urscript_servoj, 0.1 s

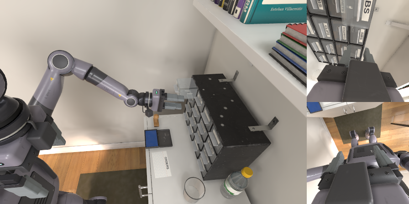R joints 161 -11 -112 51 -14 111 -117, 274 54 1247, 0 0 -100, 0 -100 0, 94. L joints -31 138 7 101 -31 -29 -109, 629 373 1076, 99 -11 -10, 9 -6 99, 40. Torso joints 282. Camera 471 -102 1559, 6 71 -70, 100 -9 0
servoj([2.8187, -0.1914, -1.9572, 0.8932, -0.2449, 1.9372, -2.0500]) # right
rq_move(0) # right
servoj([-0.5365, 2.4087, 0.1286, 1.7690, -0.5344, -0.5097, -1.9008]) # left
rq_move(146) # left
set_torso([0.282])

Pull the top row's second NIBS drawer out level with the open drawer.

servoj([2.8190, -0.1914, -1.9569, 0.8898, -0.2442, 1.9401, -2.0499]) # right
servoj([-0.6388, 2.4167, 0.1837, 1.7505, -0.4101, -0.6801, -1.9714]) # left
